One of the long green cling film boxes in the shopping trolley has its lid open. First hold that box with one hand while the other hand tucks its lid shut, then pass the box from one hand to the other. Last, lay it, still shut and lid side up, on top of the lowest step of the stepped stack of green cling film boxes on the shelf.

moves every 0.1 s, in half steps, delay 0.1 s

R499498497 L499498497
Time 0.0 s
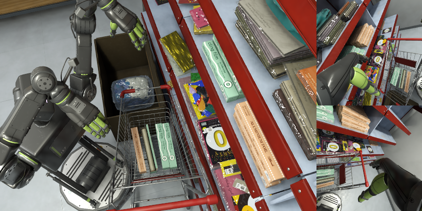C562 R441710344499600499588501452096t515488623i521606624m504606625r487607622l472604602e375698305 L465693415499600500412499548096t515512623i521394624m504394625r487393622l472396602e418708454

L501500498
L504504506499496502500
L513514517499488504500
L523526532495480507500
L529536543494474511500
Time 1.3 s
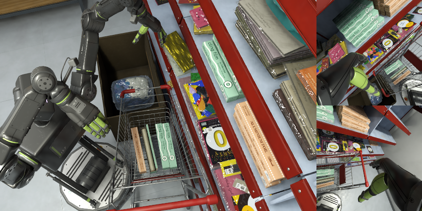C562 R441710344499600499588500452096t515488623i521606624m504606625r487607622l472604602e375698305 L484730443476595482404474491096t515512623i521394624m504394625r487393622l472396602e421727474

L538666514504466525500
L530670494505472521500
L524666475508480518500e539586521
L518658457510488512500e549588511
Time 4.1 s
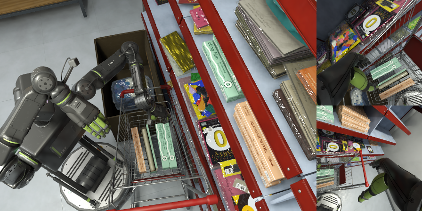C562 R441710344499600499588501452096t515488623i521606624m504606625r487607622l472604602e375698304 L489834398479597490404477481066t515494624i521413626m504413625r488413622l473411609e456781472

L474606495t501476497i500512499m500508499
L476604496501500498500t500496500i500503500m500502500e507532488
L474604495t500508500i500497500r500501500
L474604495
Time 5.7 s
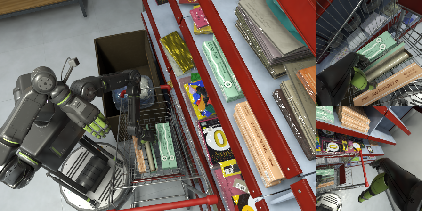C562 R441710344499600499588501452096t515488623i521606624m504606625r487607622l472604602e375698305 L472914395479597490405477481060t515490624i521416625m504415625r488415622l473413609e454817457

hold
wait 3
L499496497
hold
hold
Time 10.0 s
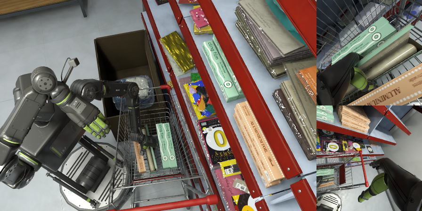C562 R441710344499600499588501452096t515488623i521606624m504606625r487607622l472604602e375698305 L474937394479597490405478480041t515487624i521430625m504430625r488432622l472433609e450829446

Lt501475495i499513497m500508497l500502500
hold
hold
Lr501505498
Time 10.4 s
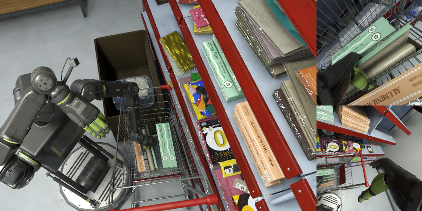C562 R441710344499600499588501452096t515488623i521606624m504606625r487607622l472604602e375698305 L474937394479597490404478481040t515485624i520430625m504431625r487432622l472434609e450829446

hold
L499500502
hold
hold
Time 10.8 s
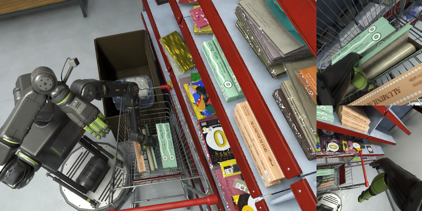C562 R441710344499600499588501452096t515488623i521606624m504606625r487607622l472604602e375698305 L474937394479597489404478481040t515486624i520431625m504431625r488432621l472434609e450829446

Li500513497m501508498r500504499
hold
hold
hold
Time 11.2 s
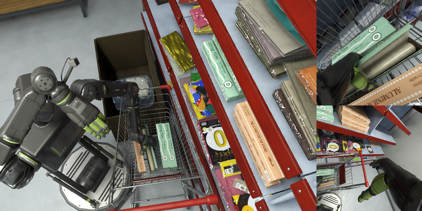C562 R441710344499600499588501452096t515488623i521606624m504606625r487607622l472604602e375698305 L474937394479597489404478481040t516486624i521431625m504431625r488432621l472434609e450829446

hold
hold
hold
hold
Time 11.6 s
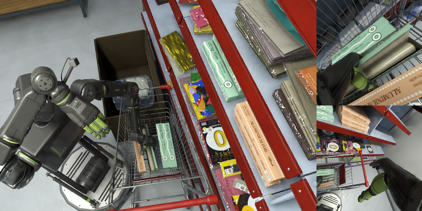C562 R441710344499600499588501452096t515488623i521606624m504606625r487607622l472604602e375698305 L474937394479597490404478481040t516486624i521431625m504431625r488432621l472434609e450829446

hold
hold
hold
hold
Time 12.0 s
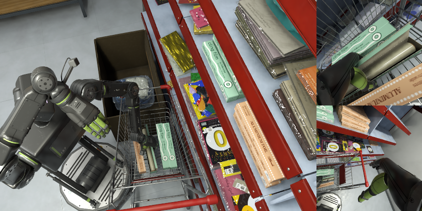C562 R441710344499600499588501452096t515488623i521606624m504606625r487607622l472604602e375698305 L474937394479597490404478481040t516486624i521431625m504431625r488432621l472434609e450829446

hold
hold
hold
hold
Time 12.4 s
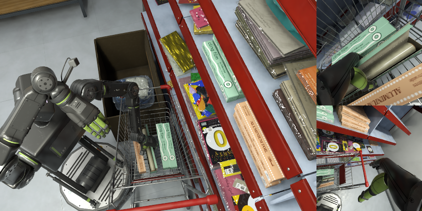C562 R441710344499600499588501452096t515488623i521606624m504606625r487607622l472604602e375698305 L474937394479597490404478481040t516486624i521431625m504431625r488432621l472434609e450829446

hold
hold
hold
hold
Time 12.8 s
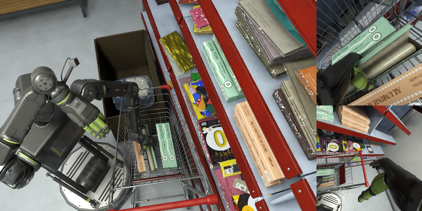C562 R441710344499600499588501452096t515488623i521606624m504606625r487607622l472604602e375698305 L474937394479597490404478481040t516486624i521431625m504431625r488432621l472434609e450829446

hold
hold
hold
hold
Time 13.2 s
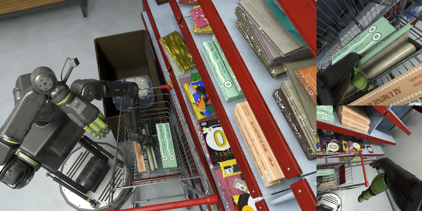C562 R441710344499600499588501452096t515488623i521606624m504606625r487607622l472604602e375698305 L474937394479597490404478481040t516486624i521431625m504431625r488432621l472434609e450829446

hold
hold
hold
hold
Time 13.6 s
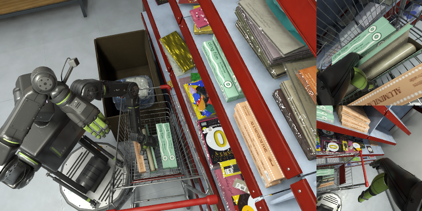C562 R441710344499600499588501452096t515488623i521606624m504606625r487607622l472604602e375698305 L474937394479597490404478481040t516486624i521431625m504431625r488432621l472434609e450829446

hold
hold
hold
hold
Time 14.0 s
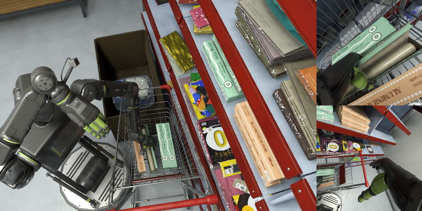C562 R441710344499600499588501452096t515488623i521606624m504606625r487607622l472604602e375698305 L474937394479597490404478481040t516486624i521431625m504431625r488432621l472434609e450829446

hold
hold
hold
hold
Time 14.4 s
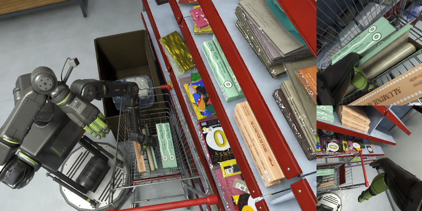C562 R441710344499600499588501452096t515488623i521606624m504606625r487607622l472604602e375698305 L474937394479597490404478481040t516486624i521431625m504431625r488432621l472434609e450829446

hold
hold
hold
hold
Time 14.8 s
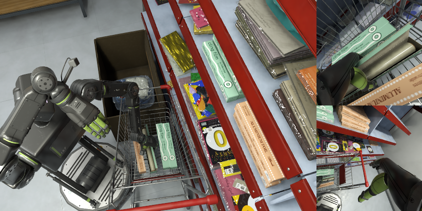C562 R441710344499600499588501452096t515488623i521606624m504606625r487607622l472604602e375698305 L474937394479597490404478481040t516486624i521431625m504431625r488432621l472434609e450829446

hold
hold
hold
hold
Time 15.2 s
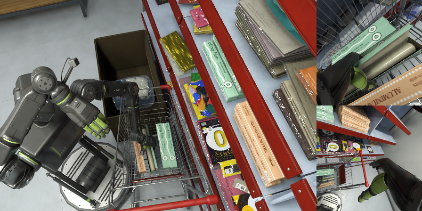C562 R441710344499600499588501452096t515488623i521606624m504606625r487607622l472604602e375698305 L474937394479597490404478481040t516486624i521431625m504431625r488432621l472434609e450829446

hold
Rt500506501i500494501m500493500r500493500l500495503 L498490499t500475496m500507498
Rt500512501i500488501m500488500r500488500l500491505 L498480499
Rt500512501i500486501m500488500r500488500l500491504 L501460498
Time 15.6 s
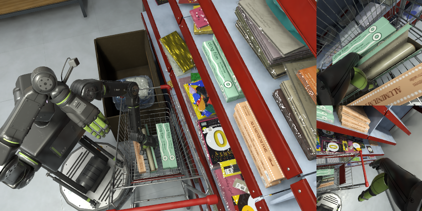C562 R441710344499600499588501452095t515491624i521602625m504602625r488603622l472602604e375698305 L473936394479597490405478480040t516485624i521430626m504431626r488432622l472434609e450829446

Rt500506500i500495500m500499500r500494500l501495502 L503442497
Rt500511501i500496501m500497500r500494500l501496502 L505424498
Rt500504500i500497500m500495500 L507410498t499477495i500514496l500502500e521450535
Rm500495500 L509398499e523442536
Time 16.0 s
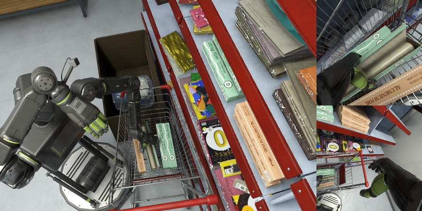C562 R441710344499600499588501452074t515504625i521592626m504595625r488592622l473594607e375698305 L474923394479597490405478480039t516485625i521430626m504431626r488432621l472434609e452823452

Ri500499499m500496500 L513392500e519440537
Rt500514500i500496500m500496500 L513390500e515440535
Rt500499500i500501500m500499500 L515390499e512442532
R499500497t500497500i500501500 L515390499e508442531
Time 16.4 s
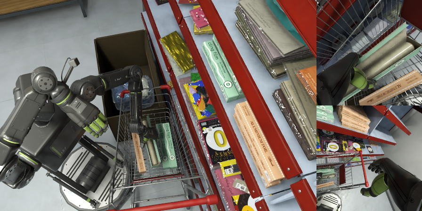C562 R441710344499600499588501452062t515511625i521587626m504589625r488590622l473592608e375698304 L477901394479597490404478481039t515485625i521431625m504431625r488433621l472435610e456811459

R502506494m500501500 L515388499e507442528
R511522487 L516388497498500499500e504444525
R524538481503500499500 L518392492498504499500e503448520
R537556473503498497500 L523398478497510497500
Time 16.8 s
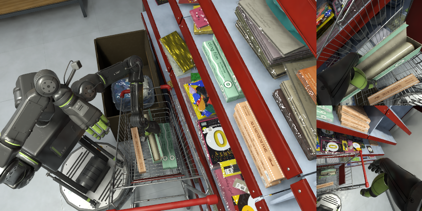C562 R443713343499600500588500452070t515504625i521589625m504589625r488590622l473592608e376699303 L480877395480597489404478481039t515485625i521431625m504431625r488433621l472435610e458799466

R549572465 L527402465497516497500t499476495i499513497l501500500
R557580461503498499500 L533406457496520494500
R556582463503498497500 L537410452495524492500
R556584463e526524463 L536410447493526491500
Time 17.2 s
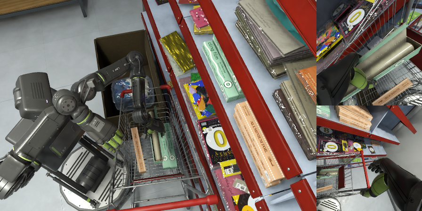C562 R454729336500600502589500453070t515504625i521589625m504589625r488590622l473592608e381702293 L487857387483598489402482494039t515485625i521431626m504431625r488433621l473434610e460792466

R554582462503500497500e527526467 L537408445493526491500l500502499
R554582462503498497500e531530467 L537408445495526492500
R554582462503498497500e533532467 L534410446495526492500
R556584463503498497500e536534472 L537412445493526491500
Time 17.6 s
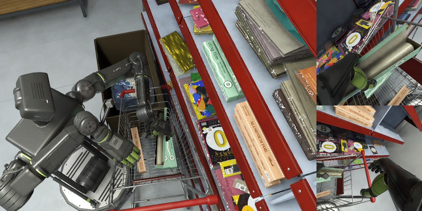C562 R467748328502600504589500455070t515504625i521589625m504589625r488590622l473592608e387708285 L495838376487598488402488514039t515485625i520431626m504431625r488433621l472435609e464789462

R556584463 L539418446493526491500
R554584462503500497500 L542434443493526491500
R553582464504500495500 L550454439494524494500
R554582462 L558482434494522494500e530506447
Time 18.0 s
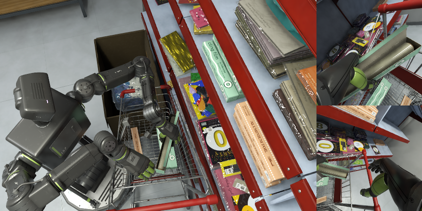C562 R480766321503600506589500455070t515504625i521589625m504589625r488590622l473592608e395716279 L505823364490598486406495534039t515485625i520431626m504431625r487433621l472435609e470788455

R554580462501498496500 L566500430495520492500e529508443
R549574465503498497500 L564512436496518492500
R543564471 L555516443496514494500
R529544479501500496500 L538512459496510494500
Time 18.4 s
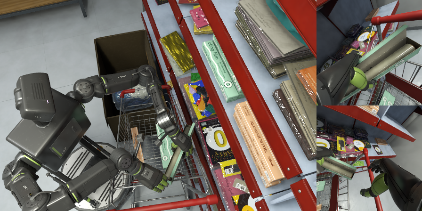C562 R491784313505600508590499456070t515504625i521589625m504589625r488590622l473592608e402726275 L519824350492598484412500547039t515485625i520431626m504431625r487433621l472435609e477790443

R515526488 L522508476498506495500
R504510495 L508502490
hold
hold
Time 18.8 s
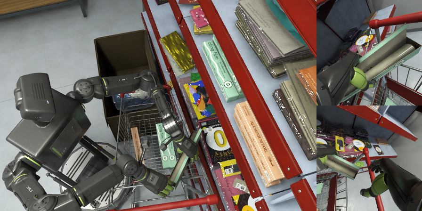C562 R495789311506599509590498456070t515504625i521589625m504589625r488590622l473592608e406730274 L524826345493598483414503551039t515485625i520431626m504431625r487433621l472435609e478792437

hold
hold
R494496498
L496496499
hold
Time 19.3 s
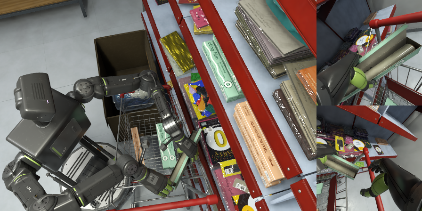C562 R495789311506599508590498456070t515504625i521589625m504589625r488590622l473592608e405730274 L524826345493598482414503551039t515485625i520431626m504431625r487433621l472435609e478792437

hold
hold
R496498499 L496504499500502500500t499479496i500511497m500506498r501503500l499500500
L495514496t498481496i501510497m500505498r501502500
L495526496501502498500t498483497
